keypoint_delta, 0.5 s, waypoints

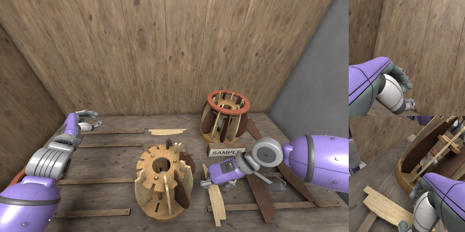R 151 503 198, 0 100 0, -100 0 -3, 34, tips 16 13 110, 15 80 111, 6 44 74, -10 40 66. L -315 353 400, 33 51 79, 67 46 -58, 20, tips 15 -29 124, 23 -64 125, 6 -65 125, -10 -40 66. Base. Camera 559, 0 64 77, 100 0 0

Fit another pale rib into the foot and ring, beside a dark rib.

R500542500495500501504499500t500504497i501496497m500500500r500500499 L500500500497498503503502498t500500501i500500500m500500500r500500501 B500500500
